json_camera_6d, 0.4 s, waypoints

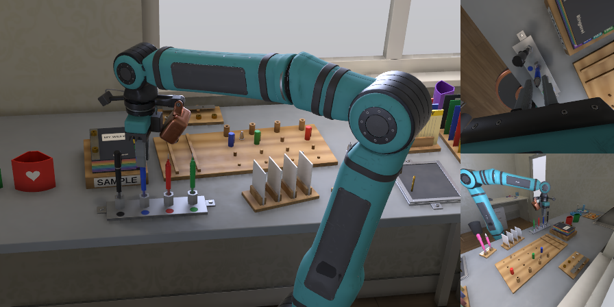R -195 10 1712, -2 86 51, 12 -51 85, 20. Camera 1047, 3 -85 -52
{"arm": {"position": [-0.195, 0.010, 1.712], "rotation": [-0.992, -0.083, 0.094, 0.124, -0.506, 0.854], "gripper": 0.020}}

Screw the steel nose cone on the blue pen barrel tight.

{"arm": {"position": [-0.195, 0.010, 1.712], "rotation": [-0.653, 0.373, -0.660, -0.757, -0.348, 0.552], "gripper": 0.020}}
